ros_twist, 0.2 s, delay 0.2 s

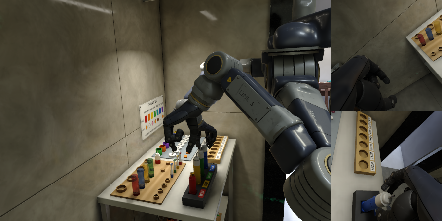R 372 -142 136, 0 0 -100, -51 -86 0, 35, tips 15 22 124, 24 72 126, 6 72 125, -10 40 66, -21 39 59. L 341 278 303, 0 0 -100, -100 1 0, 14, tips 15 -27 124, 15 -67 126, 6 -44 74, -10 -40 66, -21 -39 60. Base. Camera 154 843 545, 36 -90 -23, -93 -36 -6

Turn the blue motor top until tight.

right_twist: {linear: {x: 0.000, y: 0.003, z: 0.001}, angular: {x: 0.00, y: 0.00, z: 0.03}}
right_gripper: {position: 0.030}
right_thumb: {thumb_x: -0.001, thumb_y: 0.024, thumb_z: 0.000}
right_index: {index_x: 0.000, index_y: -0.029, index_z: 0.000}
right_middle: {middle_x: 0.000, middle_y: -0.019, middle_z: 0.000}
right_ring: {ring_x: 0.000, ring_y: 0.000, ring_z: 0.000}
right_little: {little_x: 0.000, little_y: 0.000, little_z: 0.000}
left_twist: {linear: {x: 0.000, y: 0.000, z: 0.000}, angular: {x: 0.00, y: 0.00, z: 0.00}}
left_gripper: {position: 0.014}
left_thumb: {thumb_x: 0.000, thumb_y: 0.000, thumb_z: 0.000}
left_index: {index_x: 0.000, index_y: 0.000, index_z: 0.000}
left_middle: {middle_x: 0.000, middle_y: 0.000, middle_z: 0.000}
left_ring: {ring_x: 0.000, ring_y: 0.000, ring_z: 0.000}
left_little: {little_x: 0.000, little_y: 0.000, little_z: 0.000}
cmd_vel: {linear: {x: 0.000, y: 0.000}, angular: {z: 0.00}}
